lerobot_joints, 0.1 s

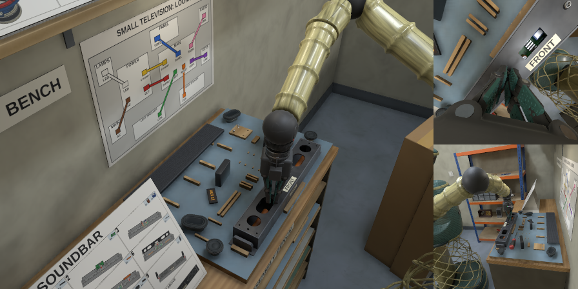R joints 120 35 56 119 106 66 163, 625 -79 87, 0 0 -100, -100 -1 0, 8. Torso joints 571. Base. Camera 631 727 897, 15 -77 -62, -98 -18 -1
{"j1.pos": 120.3, "j2.pos": 34.7, "j3.pos": 56.4, "j4.pos": 118.6, "j5.pos": 106.1, "j6.pos": 65.8, "j7.pos": 162.6, "grip.pos": 8, "t1.pos": 571.0, "forward.pos": 0.0, "left.pos": 0.0, "turn_left.pos": 0.0}

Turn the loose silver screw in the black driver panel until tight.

{"j1.pos": 120.3, "j2.pos": 34.7, "j3.pos": 56.3, "j4.pos": 118.6, "j5.pos": 106.0, "j6.pos": 65.7, "j7.pos": 162.6, "grip.pos": 20, "t1.pos": 570.9, "forward.pos": 0.1, "left.pos": 0.0, "turn_left.pos": 0.0}
